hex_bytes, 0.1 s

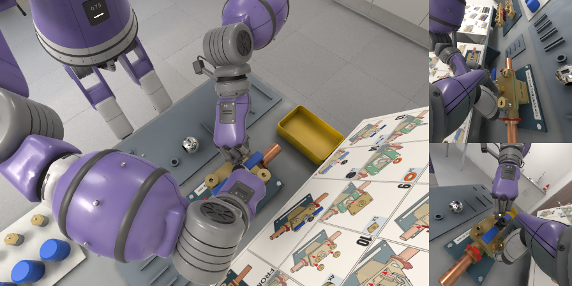R 31 500 138, 0 100 1, 54 0 84, 11, tips 15 29 124, 16 65 125, 7 44 63, -10 42 56. L 48 500 247, 39 91 -12, 31 0 95, 12, tips 16 -28 125, 15 -67 125, 7 -44 64, -10 -42 56. Base. Camera 605, -2 88 48, 100 2 0

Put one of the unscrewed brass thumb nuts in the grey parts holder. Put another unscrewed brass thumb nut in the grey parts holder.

7FF8027EF800805898FFF8008008008008008008008008008008008007FD8047F087D7FF919FFF800800800800800800800800800800800800800800800
